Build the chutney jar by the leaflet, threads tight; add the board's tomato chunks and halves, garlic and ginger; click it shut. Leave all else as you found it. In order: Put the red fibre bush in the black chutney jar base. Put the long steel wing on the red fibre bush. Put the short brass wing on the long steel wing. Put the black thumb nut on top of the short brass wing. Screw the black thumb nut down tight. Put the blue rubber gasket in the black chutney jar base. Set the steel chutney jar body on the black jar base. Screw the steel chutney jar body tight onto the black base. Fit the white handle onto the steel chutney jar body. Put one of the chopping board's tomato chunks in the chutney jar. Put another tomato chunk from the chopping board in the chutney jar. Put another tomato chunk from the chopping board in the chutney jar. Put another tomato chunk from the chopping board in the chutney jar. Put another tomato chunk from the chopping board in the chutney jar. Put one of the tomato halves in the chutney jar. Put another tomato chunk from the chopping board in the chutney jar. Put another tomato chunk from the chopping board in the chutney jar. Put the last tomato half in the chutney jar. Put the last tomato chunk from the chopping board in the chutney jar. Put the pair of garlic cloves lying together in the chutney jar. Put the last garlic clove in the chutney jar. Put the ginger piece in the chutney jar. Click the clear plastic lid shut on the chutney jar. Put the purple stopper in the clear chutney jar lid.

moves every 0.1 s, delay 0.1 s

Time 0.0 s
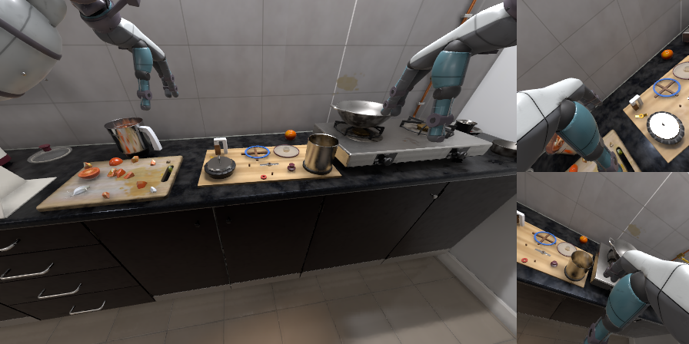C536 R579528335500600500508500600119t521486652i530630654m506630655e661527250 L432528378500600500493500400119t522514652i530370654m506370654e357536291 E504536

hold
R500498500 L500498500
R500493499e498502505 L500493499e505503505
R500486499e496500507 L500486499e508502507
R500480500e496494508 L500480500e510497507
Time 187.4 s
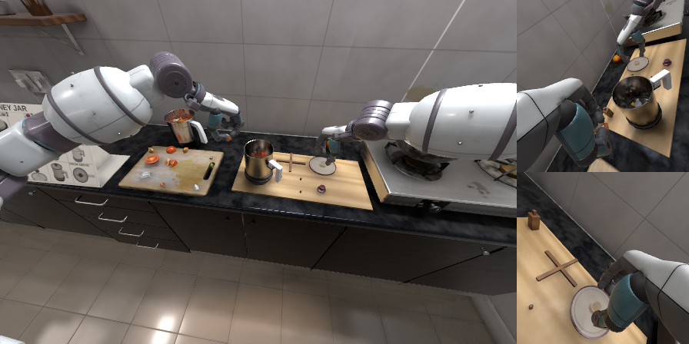C547 R571616381500600500483500599046t521525653i534591654m509591655e646522273 L484588373500600500421500439002t524460634i527429636m509445583e364563307 E510547

L554500480
L545508483
L527519489
L510525496e504509500
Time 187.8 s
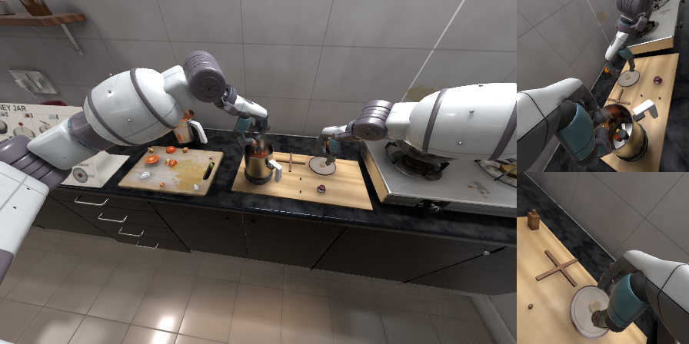C547 R571617381500600500483500599046t521525653i534591654m509591655e646522273 L500593367500600500421500439002t524460634i527429636m509445583e375568315 E510547

L500519499
hold
L500501500500500500500
hold
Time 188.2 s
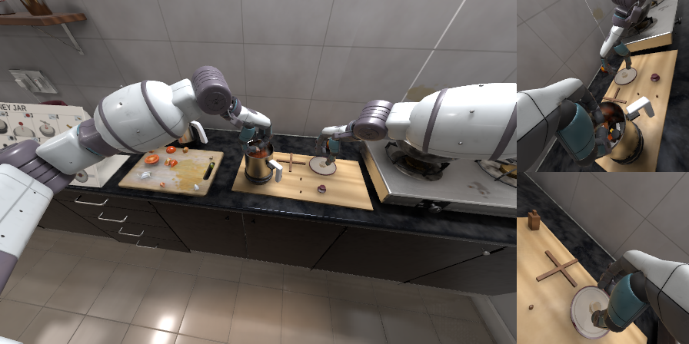C547 R571616381500600500483500599046t521525653i534591654m509591655e646522273 L500596367500600500421500439002t524460634i527429636m509445583e375569314 E510547

Lt500498499
Lt500499500i500501500
Lt500501500i500499500
hold
Lt500502500i500498500
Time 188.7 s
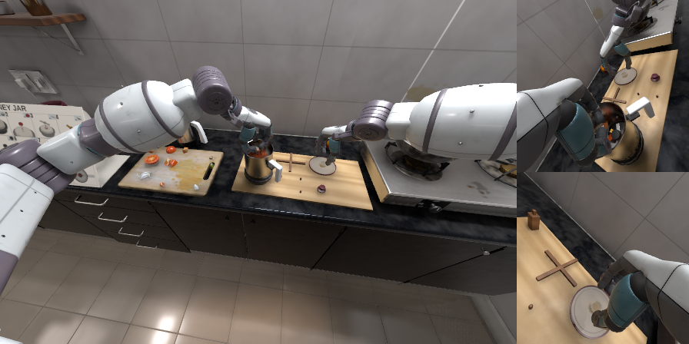C547 R571616381500600500483500599046t521525653i534591654m509591655e646522273 L500596367500600500421500439003t524460634i527429636m509445583e375569315 E510547

L500501500t500503500i499494500m500501504
Lt500506500i499491500m500501506
Lt500508499i499489499m500500507
Lt500510499i499489499m499500506
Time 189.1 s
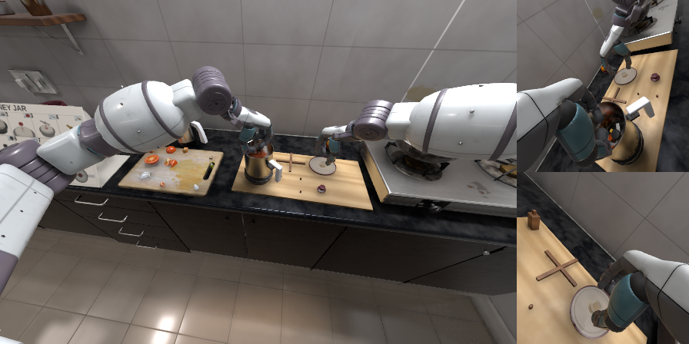C547 R571616381500600500483500599046t521525653i534591654m509591655e646522273 L500597367500600500421500439010t524464634i526422636m509446588e375569314 E510547

Lt500507500
Lt500503500
Lm500500501
Lt500499500
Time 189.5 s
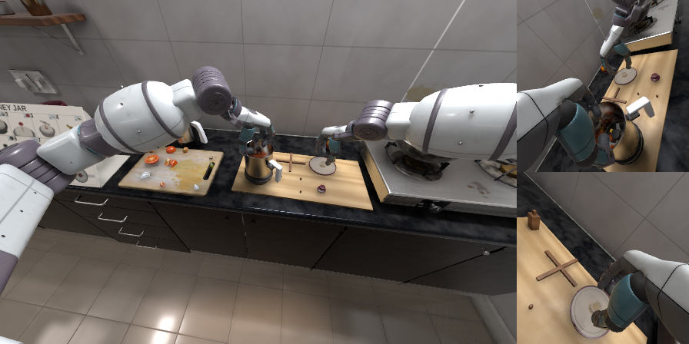C547 R571616381500600500483500599046t521525653i534591654m509591655e646522273 L500597367500600500421500439021t524471633i525413635m508446593e375569314 E510547

hold
L499499500
L492490499500499500500
L481481497500494500500
L462484494500479500500
L445494491500465500500
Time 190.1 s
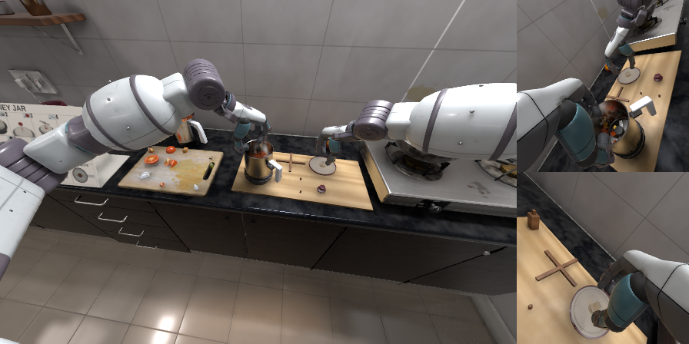C547 R571617381500600500483500599046t521525653i534591654m509591655e646522272 L491591366500600500430500429021t524471633i525413635m508446593e368566310 E510547

L436503489500462500500
L435508489500465500500e460488460
L435513490500468501500e462486459
L435515490500470501500e467485459
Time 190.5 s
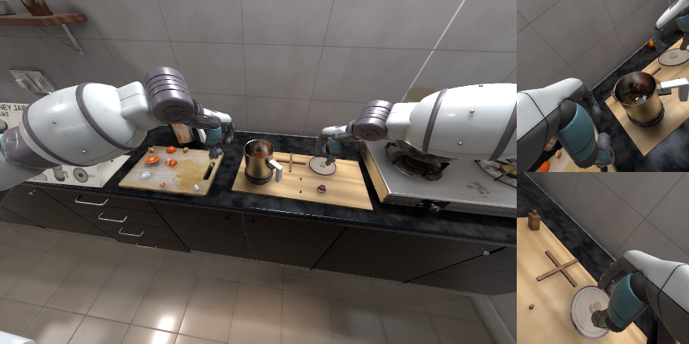C547 R571616381500600500483500599046t521525653i534591654m509591655e646522273 L465594362501600501475501403021t524471633i525413635m508446593e352562294 E510547

L435516490499471501500e469485459
L434515490499472501500
L434515490499472501500
L434516489500471501500
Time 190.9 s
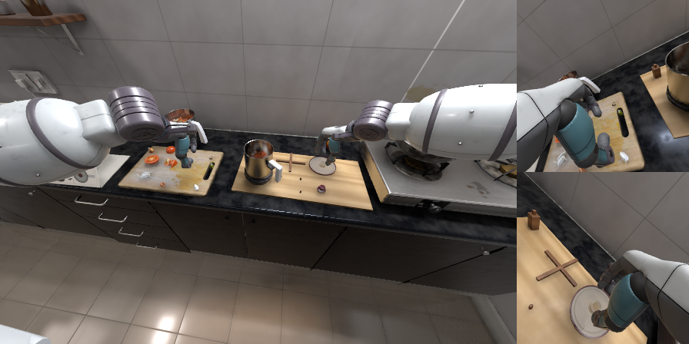C547 R571617381500600500483500599046t521525653i534591654m509591655e646522273 L437600358501600500516500401021t524471633i525413635m508446593e339554276 E510547

L435516489500471501500
L438518490499473501500
L452525493499481501500
L467531496500491501500
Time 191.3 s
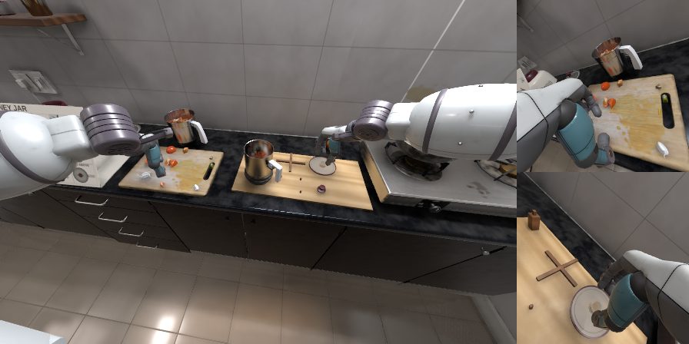C547 R571616381500600500483500599046t521525653i534591654m509591655e646522273 L412608354501600500551500414021t524471633i525413635m508446593e333547263 E510547

L483525498500497501500
L493513499
hold
hold
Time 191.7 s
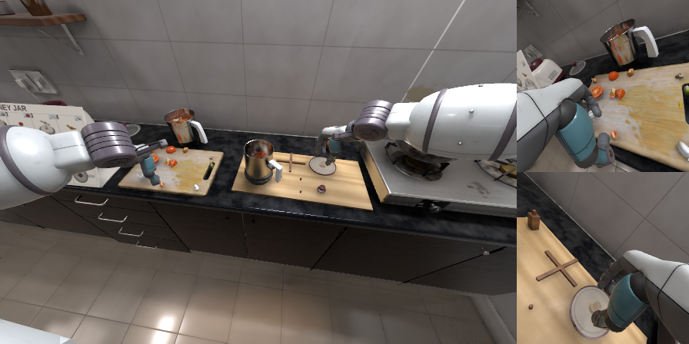C547 R571617381500600500483500599046t521525653i534591654m509591655e646522273 L408615353500600500553500415021t524471633i525413635m508446593e331546260 E510547

hold
L501504499500494500500
L501509498500490500500
L501515498500492500500
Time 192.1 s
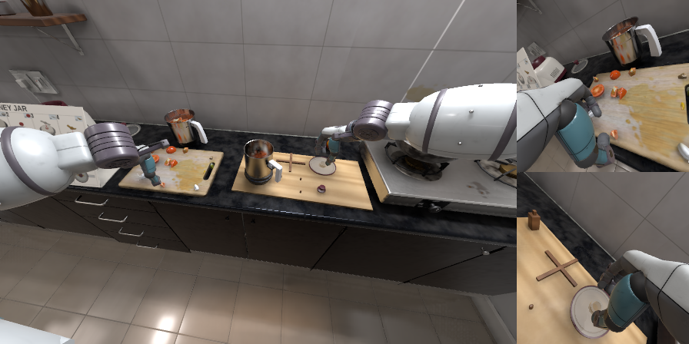C547 R571617381500600500483500599046t521525653i534591654m509591655e646522273 L408617353500600501560500420021t524471633i525413635m508446593e332548262 E510547

L501519499
L501520500
L500521500
L500520500
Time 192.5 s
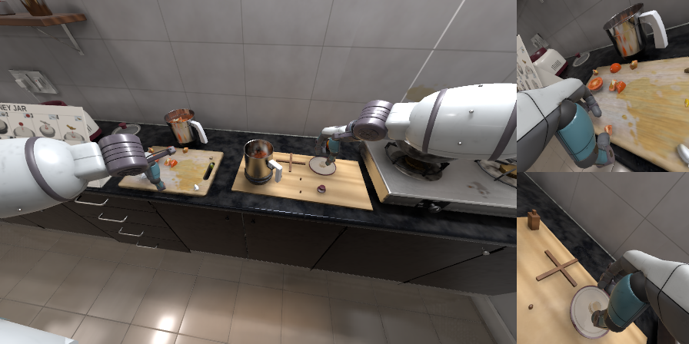C547 R571617381500600500483500599046t521525653i534591654m509591655e646522273 L408625353500600500561500421021t524471633i525413635m508446593e333551263 E510547

L500519500e502504503
L500516500e502503503
L500511500e501502502
L500506499
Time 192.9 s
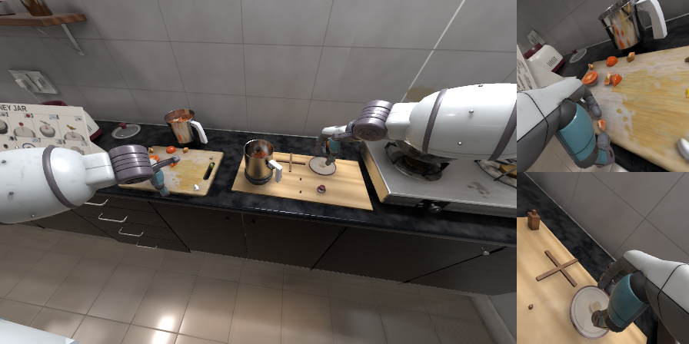C547 R571617381500600500483500599046t521525653i534591654m509591655e646522273 L408631353500600500561500421021t524471633i525413635m508446593e334553264 E510547

L500501500500500500500
hold
Li499499501
Lt500499500i500501501
Lt500495500i500504501
hold
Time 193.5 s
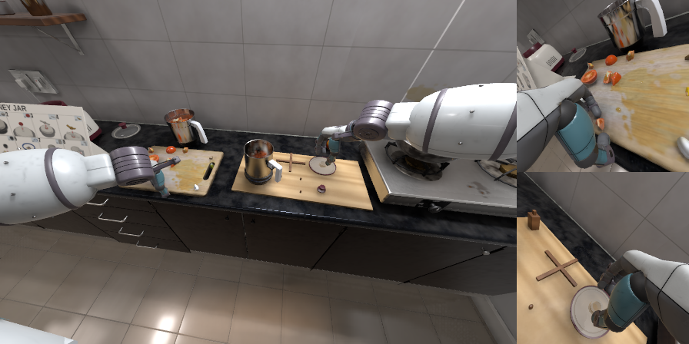C547 R571616381500600500483500599046t521525653i534591654m509591655e646522273 L408631353500600500561500421021t524471633i525413635m508446593e334553264 E510547

Li501505500
Lt500498500i501505500
Li501505500
Lt500498500i500505500
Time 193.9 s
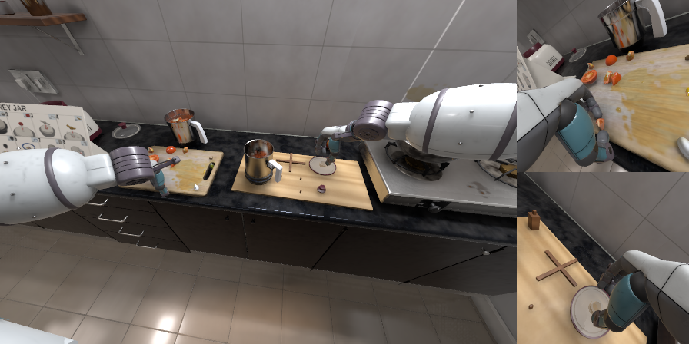C547 R571616381500600500483500599046t521525653i534591654m509591655e646522273 L408631353500600500561500421012t524466633i526420635m508446593e334553264 E510547

Lt500497500i500504500
Lt500497500i500504500
Lt500499500i500500501
Lt500500499i500501499m500500499
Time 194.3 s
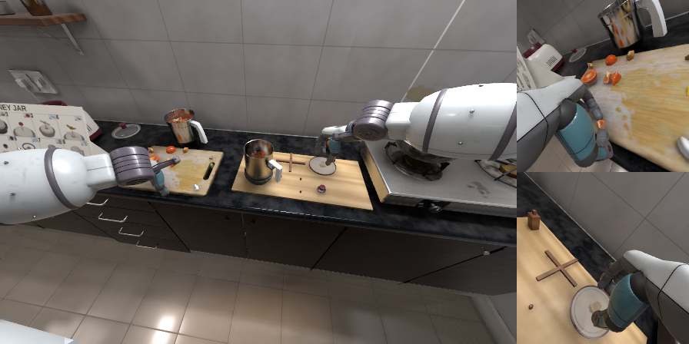C547 R571616381500600500483500599046t521525653i534591654m509591655e646522273 L408631353500600500561500421009t524464633i526423635m508446593e334553264 E510547

Lt500499499i500502499m500500496
Lt500498499i500503499
Lm500500496
Lm500500496
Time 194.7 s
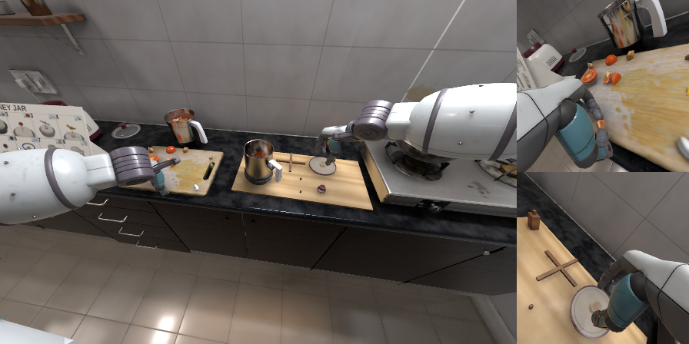C547 R571616381500600500483500599046t521525653i534591654m509591655e646522273 L408631353500600500561500421009t524464633i526424635m508446588e334553264 E510547

Li500503499m500500496
L500499500m500500496
L500494500t500498500
L501487500
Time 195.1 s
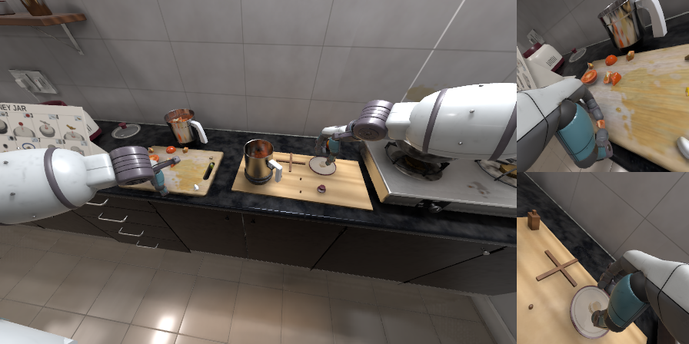C547 R571616381500600500483500599046t521525653i534591654m509591655e646522272 L408630353500600500561500421007t524463633i527425635m508446584e334552264 E510547

L505473501t500497500i500502500
L513461502500501500500i500502500
L531460505500506500500
L548466508499511500500t500497499i500503499m500499499
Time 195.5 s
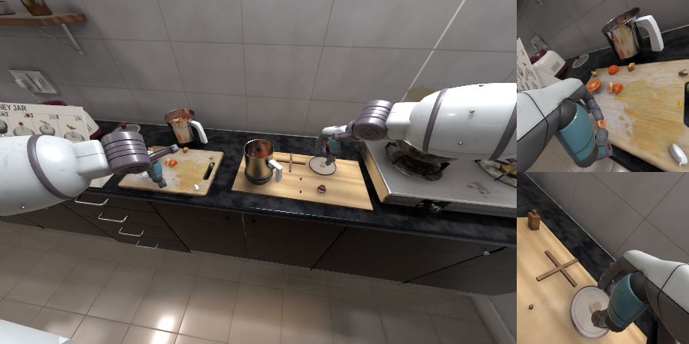C547 R571616381500600500483500599046t521525653i534591654m509591655e646522273 L415617353500600501559500419006t524462633i527425635m508446584e335552267 E510547

L558470510499513500500e522521542
L561471511500514500500e527520546
L561471510500514500500e532519548
L561472509500514500500e535517548
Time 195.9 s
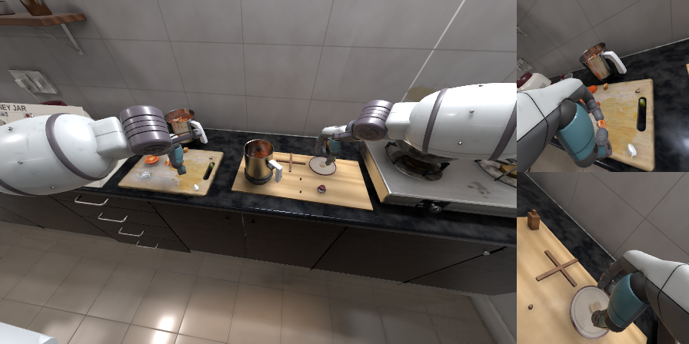C547 R571617381500600500483500599046t521525653i534591654m509591655e646522273 L443603358500600500539500408006t524462633i527425635m508445583e346561285 E510547

L561472509500514500500e538513548
L561472509500514500500e541510548
L561474510500514500500e543506546
L562476510500513500500e546503545
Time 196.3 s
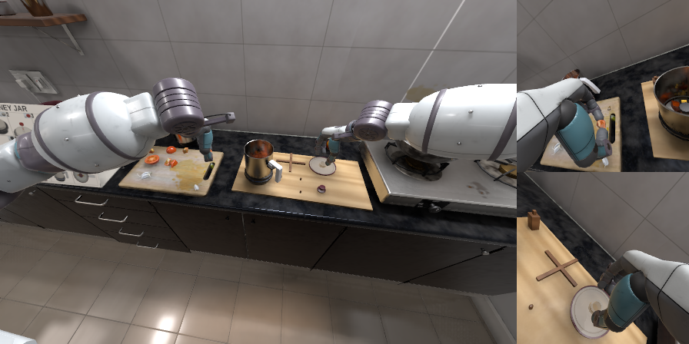C547 R571617381500600500483500599046t521525653i534591654m509591655e646522273 L468592361499600500519500402006t524462633i527425635m508445583e363566306 E510547

L563482510500509500500e552504544
L564491509500504499500e553499542
L559499509e549491536
L550507508e544495528
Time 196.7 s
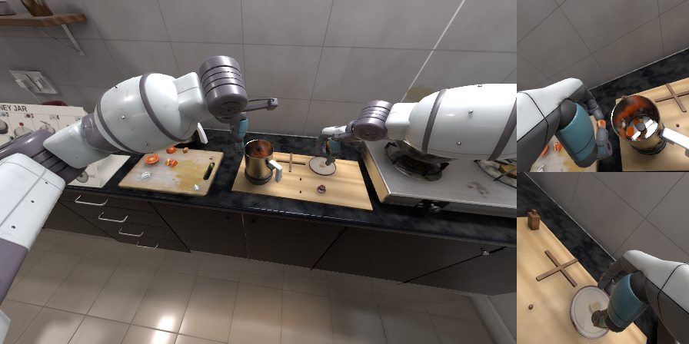C547 R571617381500600500483500599046t521525653i534591654m509591655e646522273 L494589365500600499514499401006t524462633i527425635m508445583e385565323 E510547

L530518505
L511526501
L500518500
L498507499
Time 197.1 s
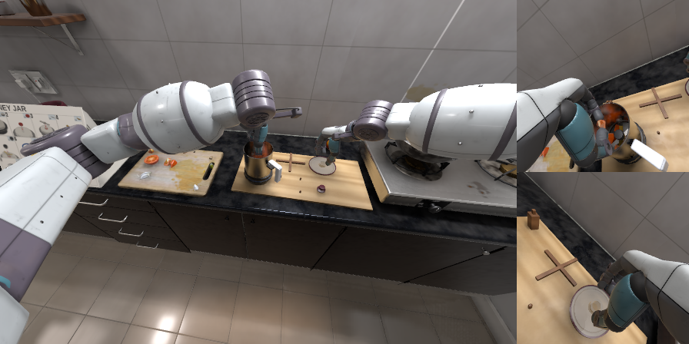C547 R571616381500600500483500599046t521525653i534591654m509591655e646522273 L500596366500600500514500401006t524462633i527425635m508445583e393568326 E510547

hold
hold
Lt500498500
L499501501t500499500i500501500
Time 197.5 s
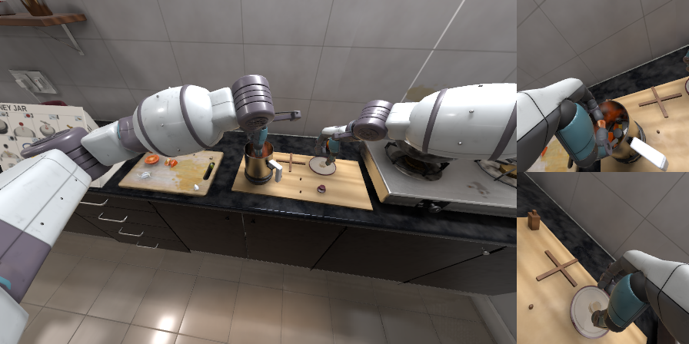C547 R571617381500600500483500599046t521525653i534591654m509591655e646522273 L499596366500600500514500401006t524462633i527425635m508445583e392568326 E510547

Lt500501500i500499500
hold
Lt500501500i500499500
Lt500501500i500499500
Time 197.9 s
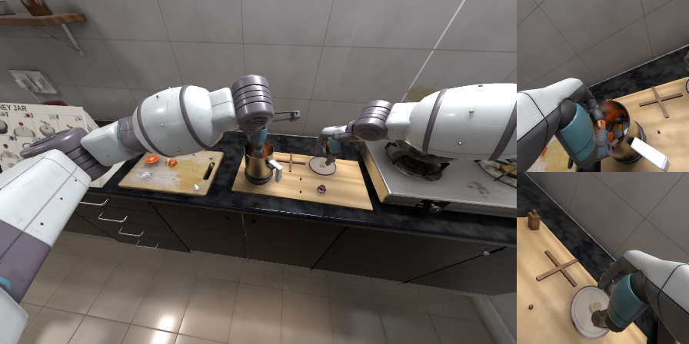C547 R571617381500600500483500599046t521525653i534591654m509591655e646522273 L499596366500600500514500401008t524463633i527424636m508445583e392568326 E510547

Lt500503500i499497500
Lt500507500i499492500m500501503
Lt500510502i499489500m500501506
Lt500511501i498488499m500500507
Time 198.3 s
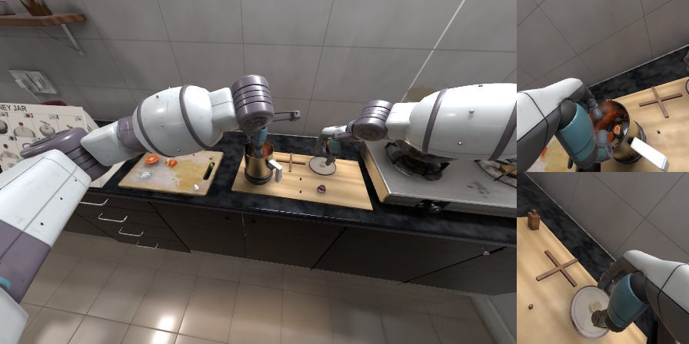C547 R571617381500600500483500599046t521525653i534591654m509591655e646522273 L499596366500600500514500401020t524471634i525415636m508446587e392568326 E510547

Lt500509503i499489501m500500506
Lt500505501i499493501m500500504
Lt500502500m500500503
Lt500500499
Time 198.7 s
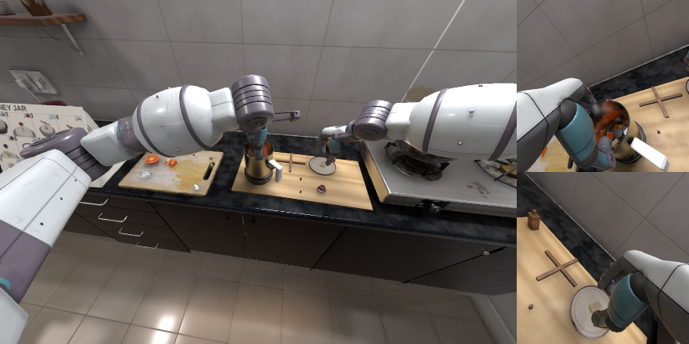C547 R571617381500600500483500599046t521525653i534591654m509591655e646522273 L499596366500600500514500401031t524477635i524406636m508445593e392568326 E510547

hold
L500501500
L499499500
L492490501500501500500
L481481503
L461485507500503500500e462485481
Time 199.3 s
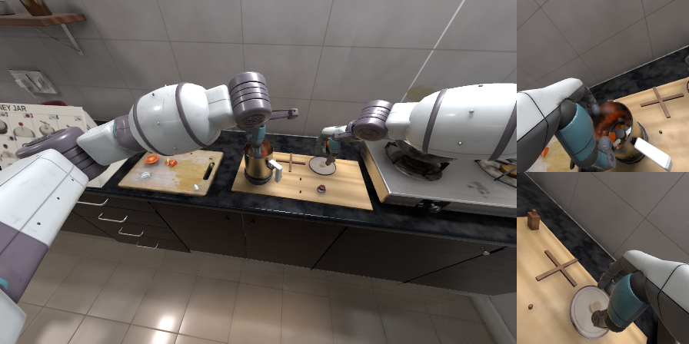C547 R571617381500600500483500599046t521525653i534591654m509591655e646522273 L494592367500600500513500401031t524477635i524406636m508445593e388566324 E510547

L444495511500505500500e445487467
L434504512500506500500e439490457
L434509512500505500500e442491453
L435513512500504500500e447490451
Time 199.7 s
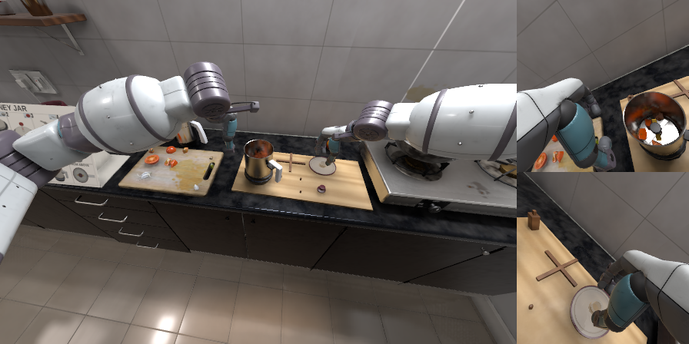C547 R571617381500600500483500599046t521525653i534591654m509591655e646523273 L468594372500600500505500400031t524477635i524406636m508445593e366562309 E510547

L436514513500504500500e451487450
L436515512500504500500
L436514512500504499500
L435515512500504499500
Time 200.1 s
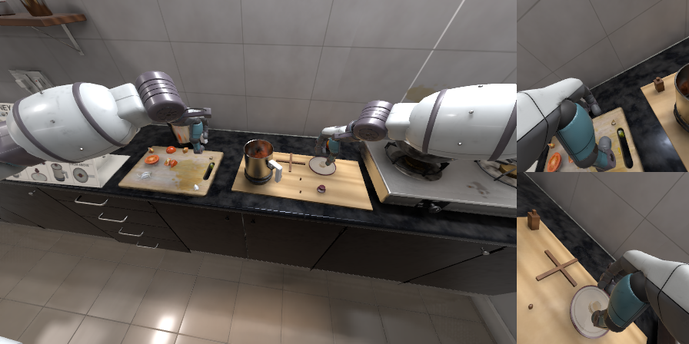C547 R571617381500600500483500599046t521525653i534591654m509591655e646522273 L440600378500600499498499400031t524477635i524406636m508445593e347556289 E510547

L435515512501504500500
L436515512501503500500
L440517511500503500500
L453525508500502500500
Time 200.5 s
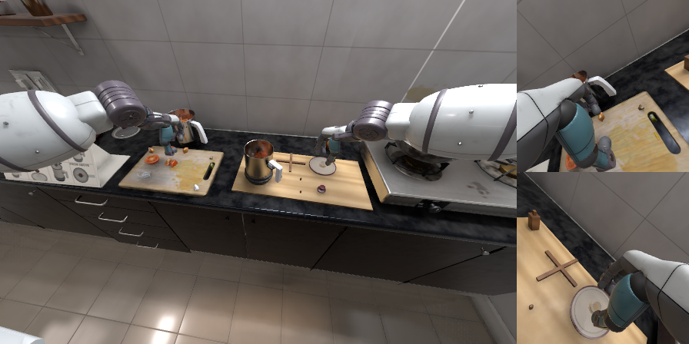C547 R571617381500600500483500599046t521525653i534591654m509591655e646522273 L417606382500600500494500400031t524477635i524406636m508445593e337550272 E510547

L469531505
L485524503
L495511502
L500503501
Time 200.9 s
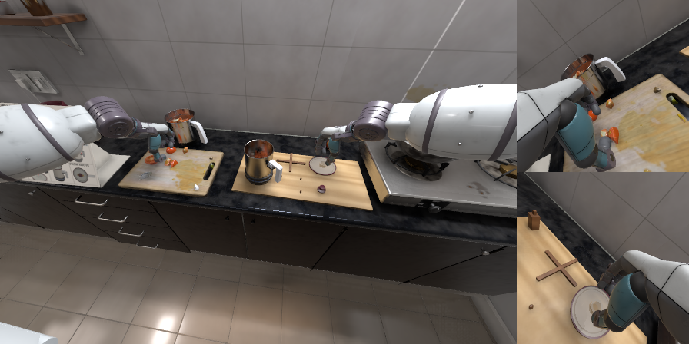C547 R571617381500600500483500599046t521525653i534591654m509591655e646522273 L408615384500600500493500400031t524477635i524406636m508445593e335550268 E510547

hold
hold
hold
L499509499500501500500
L499518498
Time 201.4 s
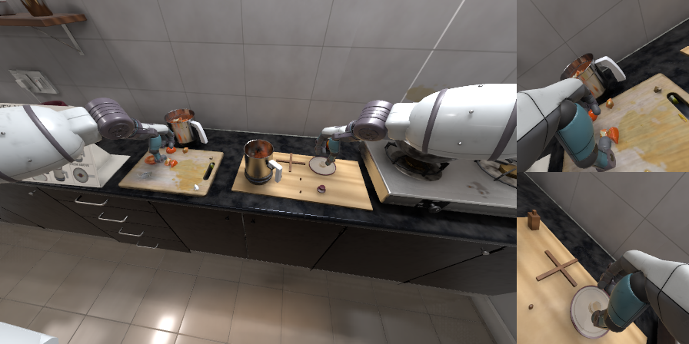C547 R571617381500600500483500599046t521525653i534591654m509591655e646522273 L408616384500600500493500400031t524477635i524406636m508445593e335550268 E510547

L499523499e500502500
L500522500e501502502
L500522500e501503502
L500522499
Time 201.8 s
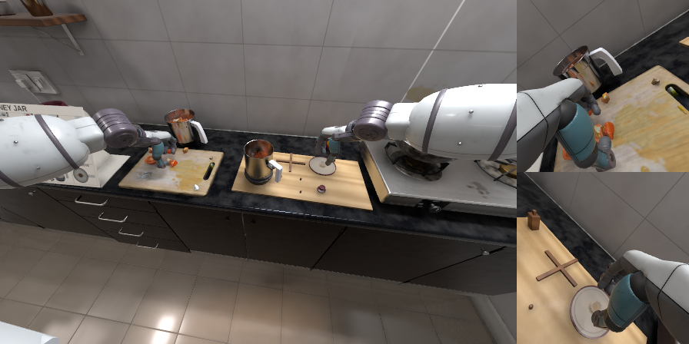C547 R571617381500600500483500599046t521525653i534591654m509591655e646522273 L408625384500600500492500400031t524477635i524406636m508445593e335552269 E510547

L500518500
L500513500
L500507500
hold
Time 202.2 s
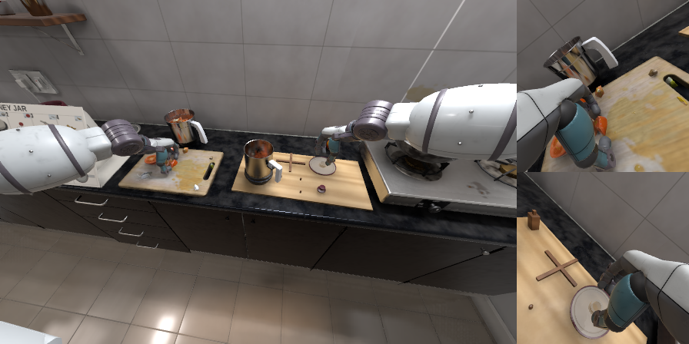C547 R571617381500600500483500599046t521525653i534591654m509591655e646522273 L408631384500600500492500400031t524477635i524407636m508445593e336553269 E510547

hold
Lt500498498i500502499
Lt500495498i501505499
hold
Li501505500
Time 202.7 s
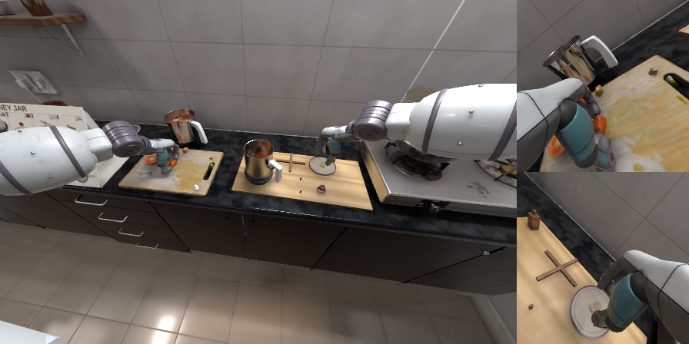C547 R571617381500600500483500599046t521525653i534591654m509591655e646522273 L408632384500600500492500400025t524473633i525410635m508445593e336553269 E510547

Lt500497500i500505500
Lt500497500i500505500
Lt500497500i500505500
Lt500497500i500505500
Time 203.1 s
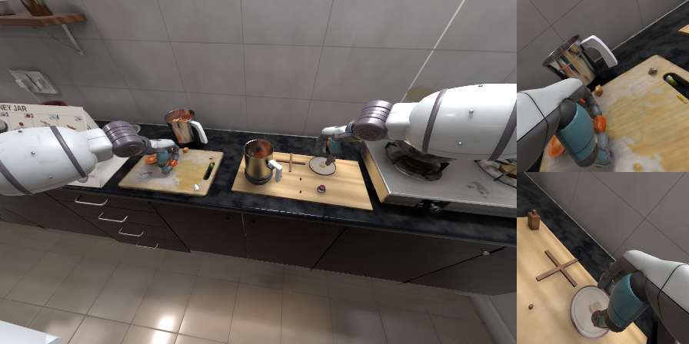C547 R571617381500600500483500599046t521525653i534591654m509591655e646522273 L408632384500600500492500400019t524470633i525416635m508445593e336553269 E510547

Lt500497500i500505500
Lt500501500i500501500
Lt500499499i500501499m500500498
Li500501499m500501496
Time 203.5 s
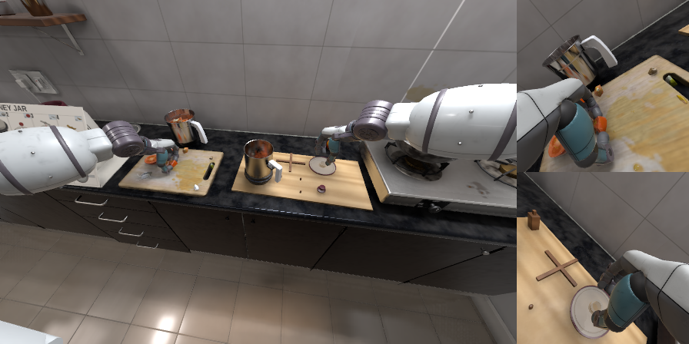C547 R571617381500600500483500599046t521525653i534591654m509591655e646522273 L408631384500600500492500400017t524470633i526418635m508445593e336553269 E510547

Lt500497499i500503499
Lm500500496
Lm500500496
Lm500500496
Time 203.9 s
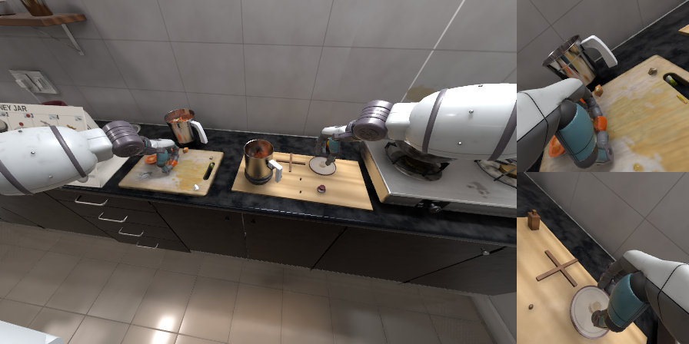C547 R571617381500600500483500599046t521525653i534591654m509591655e646522273 L408631384500600500492500400015t524468632i526419635m508446588e336553269 E510547

L499500500m500500496
L499495500m500499497
L500488500
L505474500t500499500i500503499
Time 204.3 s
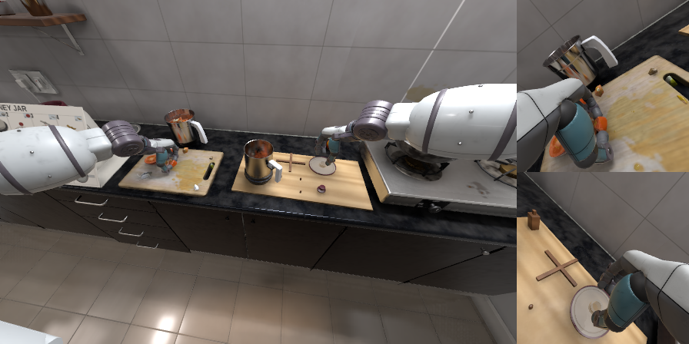C547 R571617381500600500483500599046t521525653i534591654m509591655e646522273 L408630383500600500492500400014t524467632i526420634m508445583e336552269 E510547

L512462498t500498500i500502500
L529460495t500500501i500500501m500501510
L545465492t500497501i500502501
L556470491t500496501i500504501e514508528
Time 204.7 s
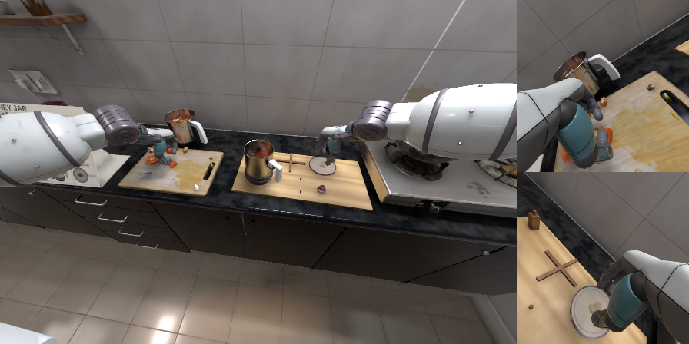C547 R571616381500600500483500599046t521525653i534591654m509591655e646522273 L416616382500600500492500400011t524466633i526422635m508446588e337552272 E510547

L559472491e518511533
L551477492t500496500i500505500e518510531
L528488495t500496500i501505500e511506518
Li501505500e503501505
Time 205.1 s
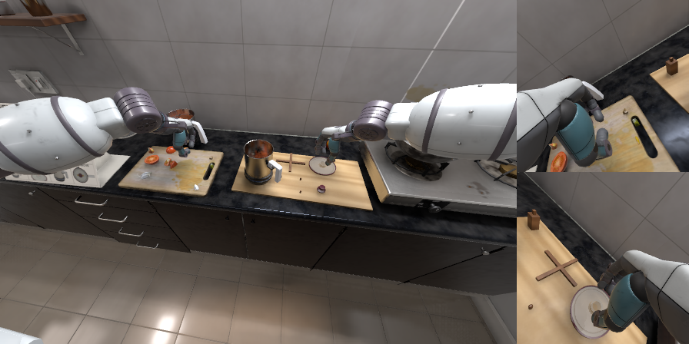C547 R571617381500600500483500599046t521525653i534591654m509591655e646522273 L438605378500600500492500400004t524461633i527427635m508446593e343556283 E510547

Lt500496500i501505500
L499500500500500500500t500496500i500505500
Lt500496500i500504500
L499500500t500499500i499495500
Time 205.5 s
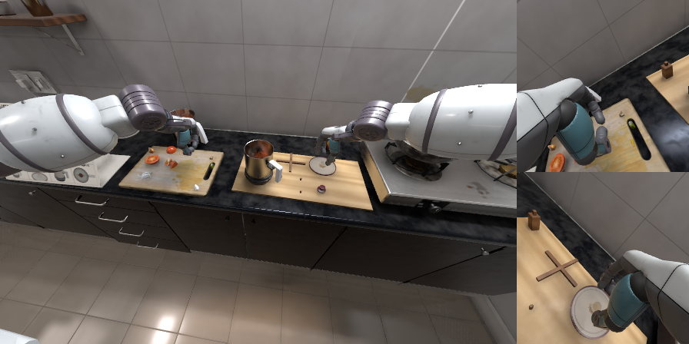C547 R571617381500600500483500599046t521525653i534591654m509591655e646522273 L439605378499600500493500400000t524457634i527433636m508446593e344556284 E510547

L482504504t500504500i499490500
L462508508t500508500i498487500
L450510509t500511501i499488500
L448510509t500511501i499489500
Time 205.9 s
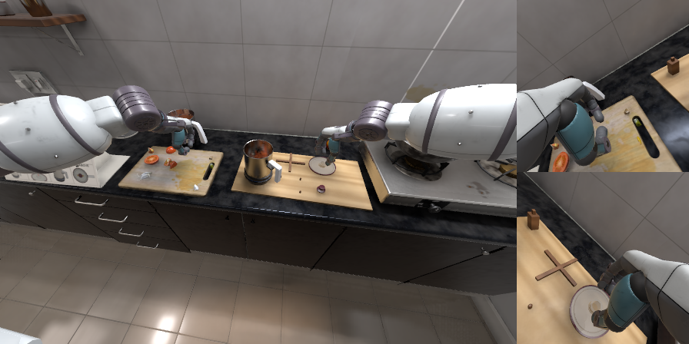C547 R571617381500600500483500599046t521525653i534591654m509591655e646522273 L426607381499600500492500400009t524463634i526421636m508446593e339553276 E510547

L449510510t500511501i499489500
L451510510t500511502i498489501
L459512509t500508500
L468514507
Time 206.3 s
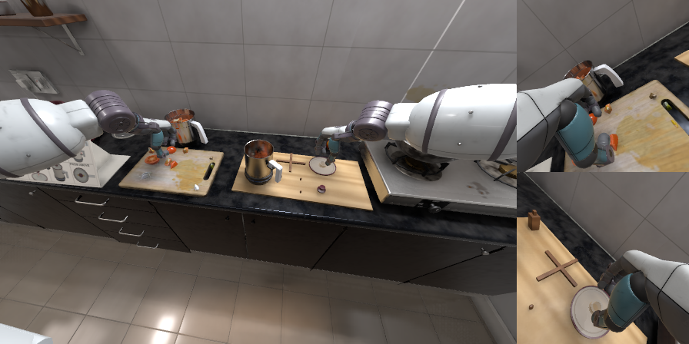C547 R571617381500600500483500599046t521525653i534591654m509591655e646522273 L408611384499600500492500400026t524474635i525409636m508446593e334549267 E510547

L482512504
L493506501
L500502500500500500500
hold
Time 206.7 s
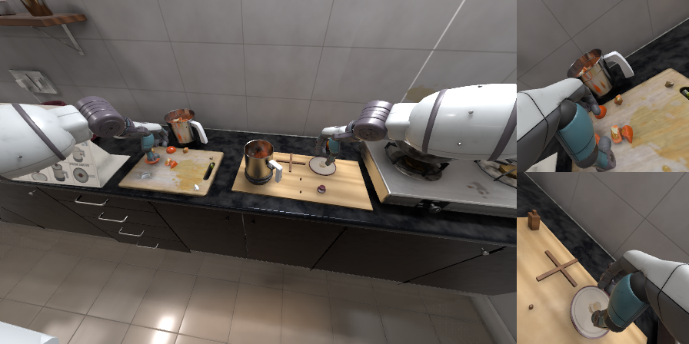C547 R571617381500600500483500599046t521525653i534591654m509591655e646522273 L401615386500600500492500400030t524477634i524407637m508446593e334548266 E510547

L501500500
hold
L500501500
L501508499
